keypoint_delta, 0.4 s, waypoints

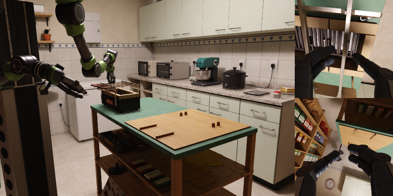R -259 151 871, 76 60 25, -53 34 78, 15, tips 0 -17 145, 12 16 146, -12 16 147. L -304 247 1856, 6 99 -9, -53 11 84, 33, tips 0 26 146, 12 -25 147, -12 -25 147. Base. Camera 440, 0 20 98, 100 2 0

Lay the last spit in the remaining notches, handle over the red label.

R500500500502498497498501504t500500500i500500500m500500500 L499453495502499497497500504t500500500i500500500m500500500 B500500500
